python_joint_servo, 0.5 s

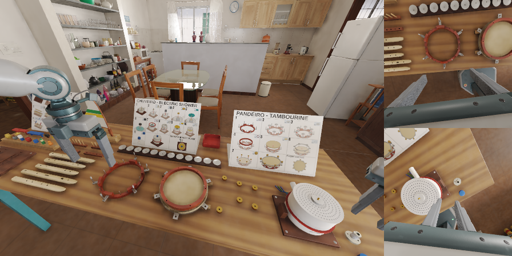R joints 98 84 -84 131 -80 100 -90, 395 -441 175, 0 0 -100, -67 -74 0, 39. L joints -13 124 17 127 117 -72 42, 419 396 237, 0 0 -100, 0 -100 0, 128. Torso joints 641. Base. Camera 141 13 586, 82 13 -55, 15 -99 0
right.servo_j([1.717, 1.471, -1.472, 2.282, -1.400, 1.740, -1.575])
right.gripper.move(0.039)
left.servo_j([-0.227, 2.158, 0.289, 2.225, 2.050, -1.249, 0.730])
left.gripper.move(0.128)
torso.move(0.641)
base.move(0.000, 0.000, 0.000)

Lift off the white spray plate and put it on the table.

right.servo_j([1.724, 1.227, -1.529, 2.227, -1.418, 1.682, -1.010])
left.servo_j([-0.221, 2.155, 0.287, 2.228, 2.050, -1.251, 0.731])
